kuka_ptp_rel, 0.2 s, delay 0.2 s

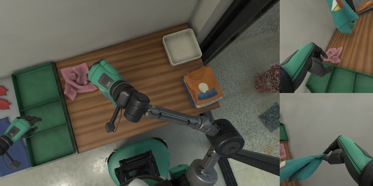R joints 146 33 -95 86 90 -57 16, 582 -33 547, 56 0 -83, 64 64 43, 0, tips 16 39 126, 17 52 126, 6 45 63, -10 43 56, -22 42 51. L joints 106 84 -82 95 126 -63 -43, 520 347 270, 16 -21 -96, -62 74 -26, 16, tips 15 -25 124, 15 -69 125, 6 -43 75, -9 -40 66, -21 -39 59. Torso joints 206. Base. Camera 369 -104 1164, 16 -5 -99, -32 -95 0

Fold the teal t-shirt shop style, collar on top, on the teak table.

L: GRIP(16.6)
